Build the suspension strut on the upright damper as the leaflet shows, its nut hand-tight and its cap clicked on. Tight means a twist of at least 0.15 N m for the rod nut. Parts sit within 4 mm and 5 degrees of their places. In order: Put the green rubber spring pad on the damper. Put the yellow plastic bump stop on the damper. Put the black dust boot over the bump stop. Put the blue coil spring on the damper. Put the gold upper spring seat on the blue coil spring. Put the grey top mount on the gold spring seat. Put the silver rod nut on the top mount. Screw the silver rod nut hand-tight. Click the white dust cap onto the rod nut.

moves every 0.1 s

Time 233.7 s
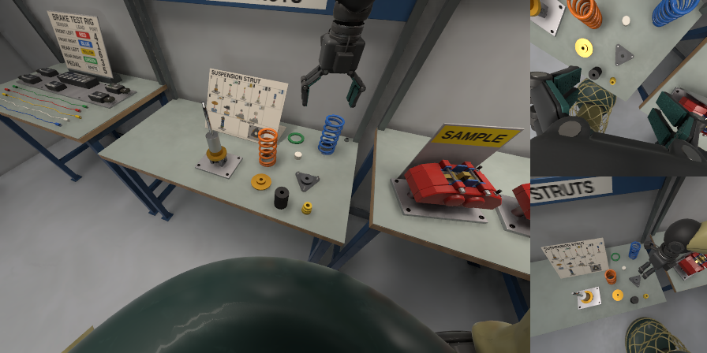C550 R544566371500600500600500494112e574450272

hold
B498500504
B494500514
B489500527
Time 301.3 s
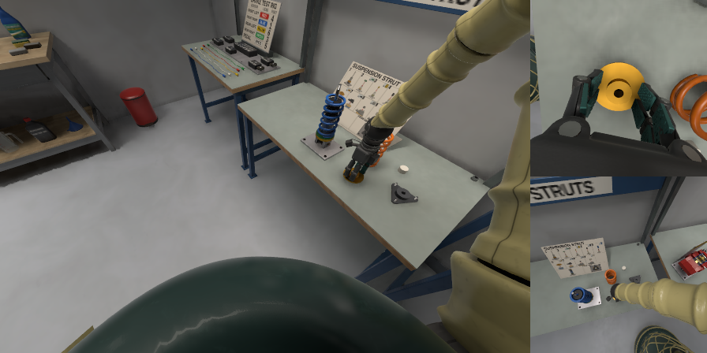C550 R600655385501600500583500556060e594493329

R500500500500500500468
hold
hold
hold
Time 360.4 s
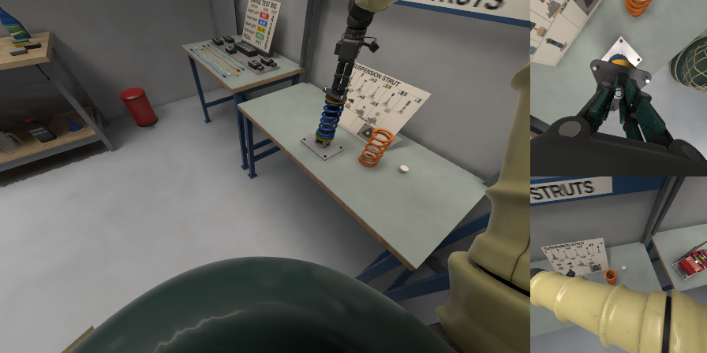C550 R576583437500600500451500413015e581484325

R499497500500487500513
R499497500500465500500
R499498500500450500500e528508500
R501501499499445500500
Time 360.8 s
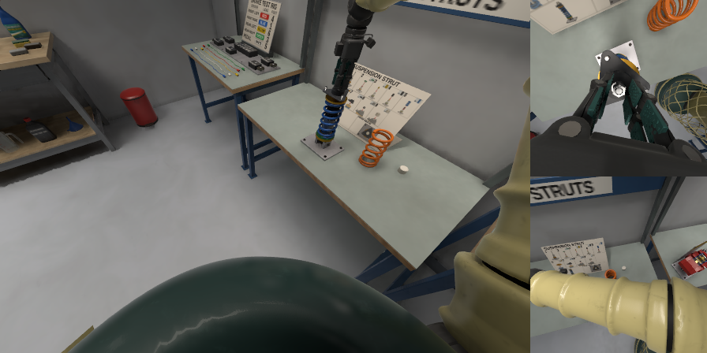C550 R576583438500600500503500400028e587486325

R501501500499445500500
R500500500500445500500e529514501
R499499500500445501500
R500500499499446501500
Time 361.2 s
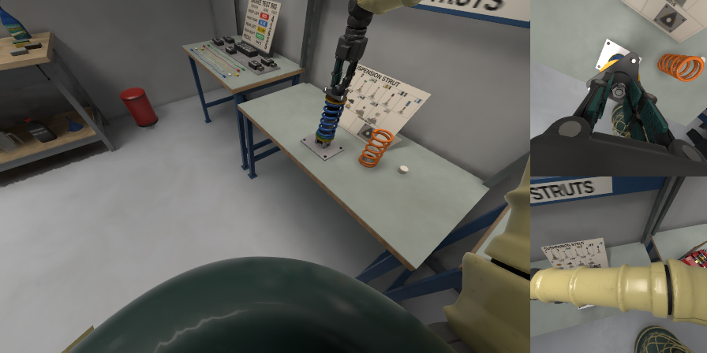C550 R576583438500600500576500435028e599492326

R500501500500446500500e524516501
R499500500500446500500
R500500499500445500500
R500500500499445500500e519516502
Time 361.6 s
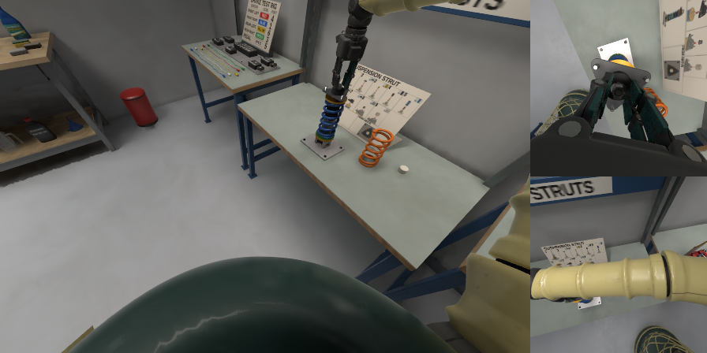C550 R576583438501600500599499513028e608498326

R499500500499446500500
R500500500500446501500
R499500499500445501500e516517502
R500499499500446500500
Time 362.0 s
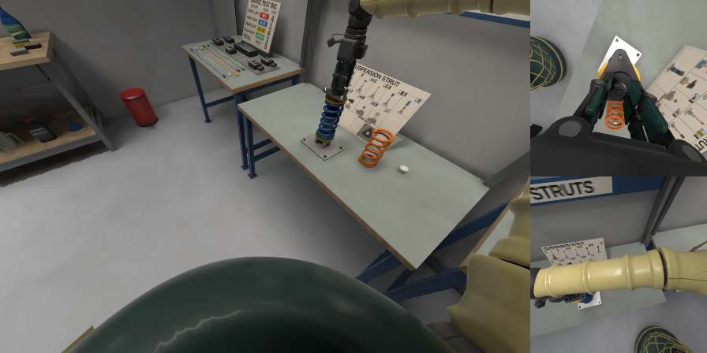C550 R576582438500600500558500582028e616505327

R500500500500446500500e513516503
R499500500499447500500
R499500500500448500500
R499500500500448501500e510515503
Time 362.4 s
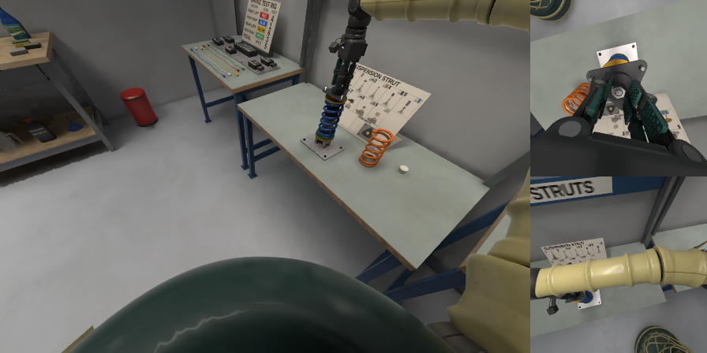C550 R576583438500600500481500598028e620511328

R500500500500448501500
R500501500500448500500e509514503
R499499500500448500500
R499500499500448500500
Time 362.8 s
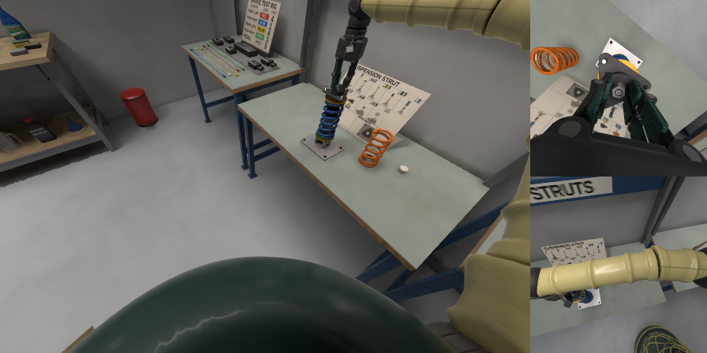C550 R576583438500600500417500556028e624517329

R499500499500448500500e507513502
R499500500500448500500
R500501501499452500500e506517504
R499499500499470500500
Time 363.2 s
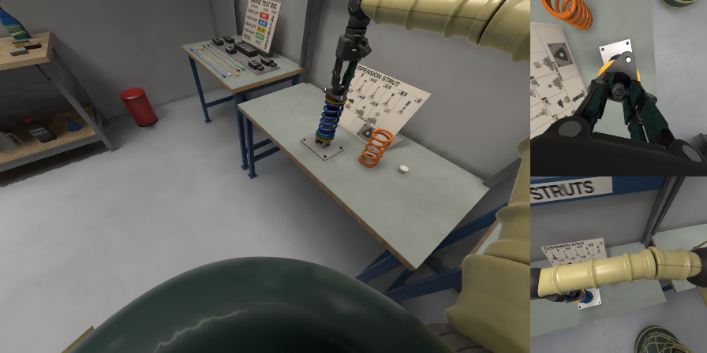C550 R575583438500600500401500487028e627523330

R500500499500489500500
hold
hold
R499500500500522500472e499498500
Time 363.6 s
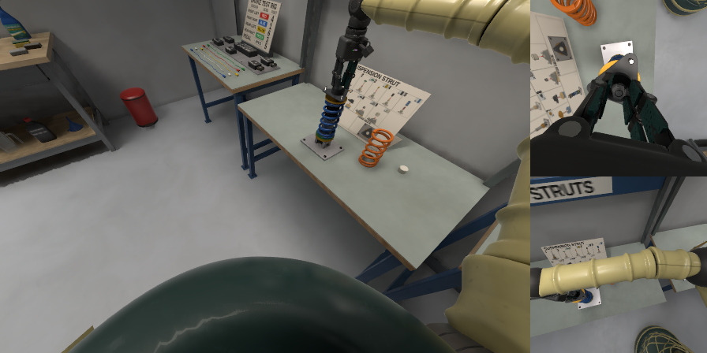C550 R576583438500600500401500487028e628524330

R499500501500544500500
R499499500500552500500e496491498
R500499500500553500500
R500499500500552499500
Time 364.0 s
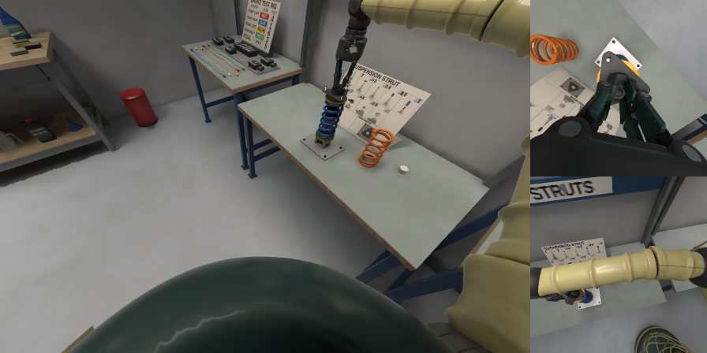C550 R575583438500600499420500560016e626521330

R500499500500552499500e494488497
R500499500500553499500
R500499500500553499500e493488498
R500498500500552499500
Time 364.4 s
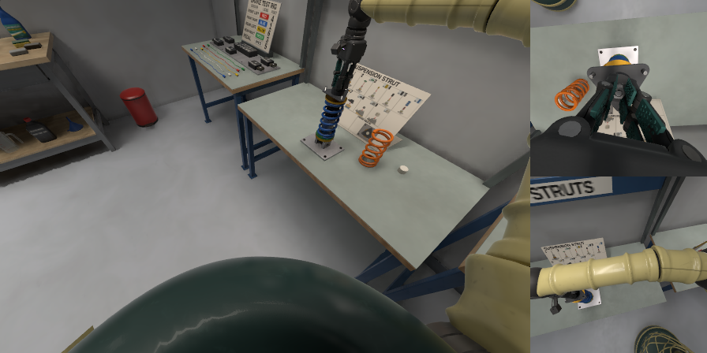C550 R576583438500600500487500599016e623516329

R500498500500552499500e491487498
R500498500500552499500
R500498500500552499500e489486498
R500498500500552499500
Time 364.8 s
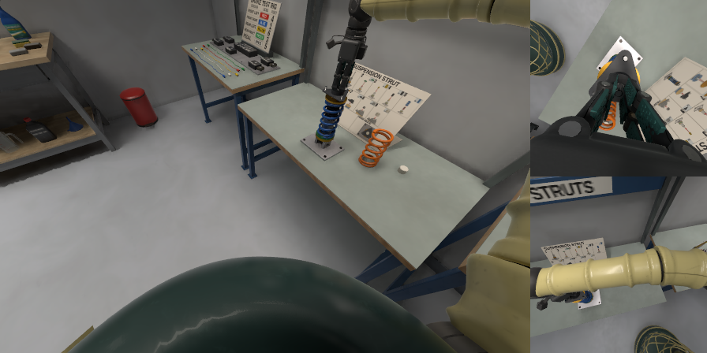C550 R576583438499600500561501579016e619510328

R500498500500553499500e488485498
R500498500500554499500
R500498500500555499500e485484498
R500498500500555499500
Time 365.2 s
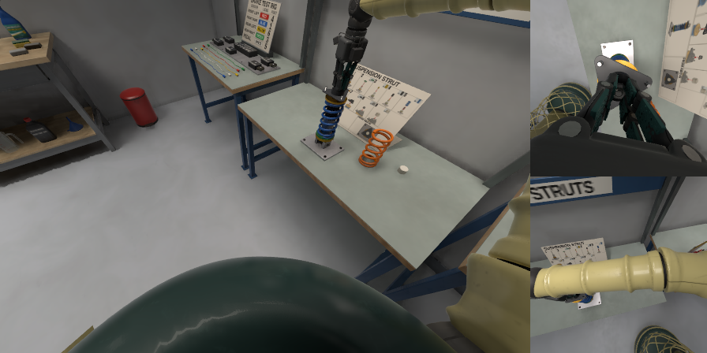C550 R576584438499600500600501509016e614503327

R500498500500555499500e483484498
R500498500500555499500
R500498500500554499500e480484498
R499498500500555499500
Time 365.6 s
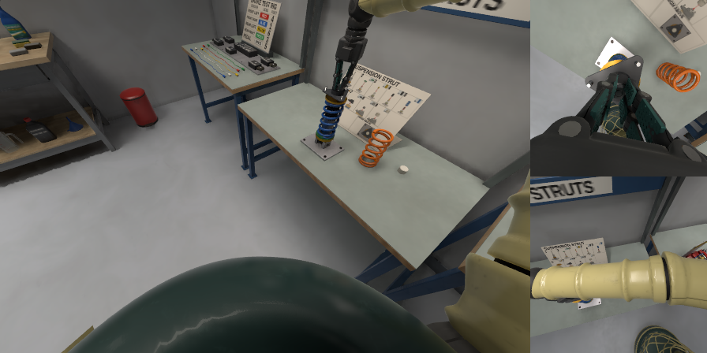C550 R576584438499600500574500433016e606497326

R499498500500555499500e477485499
R499498500500554499500
R500498500500554499500
R500498500500555499500e473487499
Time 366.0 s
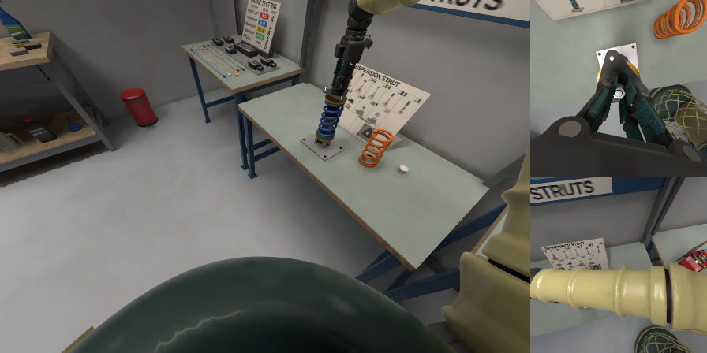C550 R576584438500600500500500400016e596490325

R499498500500555499500
R499498500500544499500
R499498500500522499500
hold
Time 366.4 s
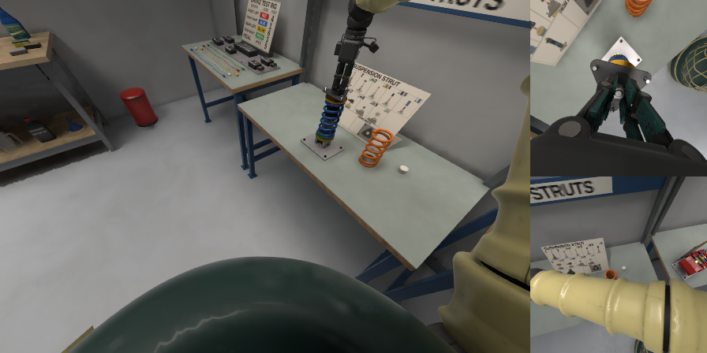C550 R576584438500600500451500413016e586486325

hold
hold
R500498500500500500500
R500498500500490500512
R499498500500468500500e520507500
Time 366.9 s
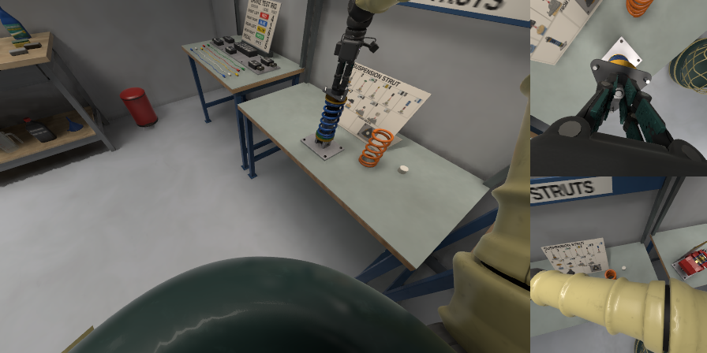C550 R576584438500600500456500410016e587486325

R499498500500451500500
R501500499500445500500
R500501500499445500500e528515501
R499501500499446500500
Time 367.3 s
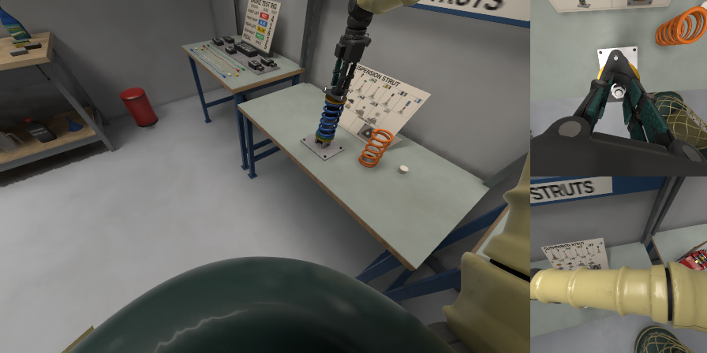C550 R576583438501600500532500405028e599492326

R500501500499446501500
R500500499500446501500e523516501
R500499499500445500500
R500499500500445500500e519516502
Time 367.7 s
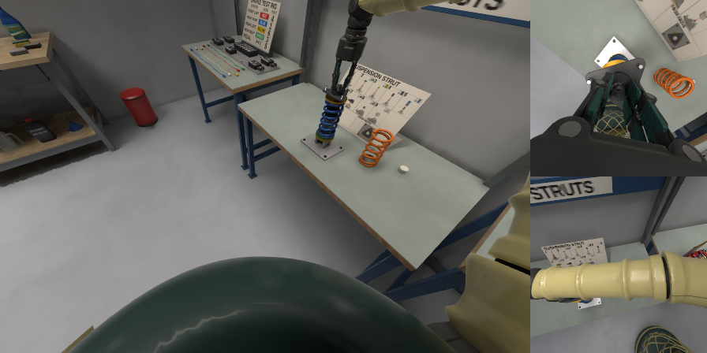C550 R576583438500600500592500460028e608498326

R499500500499446500500
R499501500499446500500e517517503
R499500500500445501500
R500500500500446501500
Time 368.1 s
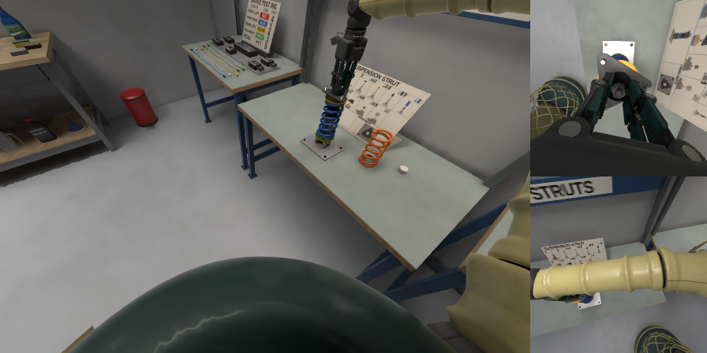C550 R576583438500600500591500541028e616505327

R500500500500446500500e512515502
R499500500500447500500
R499500500500448500500e511516503
R499500499500448500500
